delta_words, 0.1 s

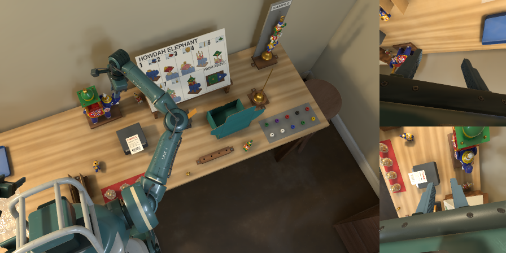R -287 1219 642, -25 96 -12, -42 0 91, 30. L -686 1319 297, 7 82 57, -99 0 13, 76. Base. Camera 2325, 2 93 37, 100 -2 0

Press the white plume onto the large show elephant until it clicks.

R right 8 down 2 near 8 ccw 1 L right 0 B500500500
